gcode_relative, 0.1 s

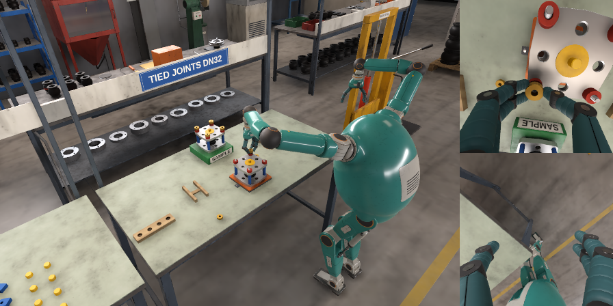R 367 -412 221, 0 0 -100, -66 -75 1, 121, tips 0 -70 145, 12 68 146, -12 68 147. L 487 376 143, 1 -1 -100, -13 99 -1, 20, tips 0 18 144, 12 -19 146, -12 -19 145. Base. Camera -565 1326 1111, 65 -50 -57, -63 -77 -5

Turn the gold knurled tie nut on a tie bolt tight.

T1 G91 G1 X0.0 Y0.0 Z0.0 A0.0 B0.0 C0.0 S120.4
T2 G91 G1 X0.4 Y0.2 Z0.1 A0.1 B-0.4 C-12.3 S4.6
T2 M100 (middle) 0.0 -1.1 0.6
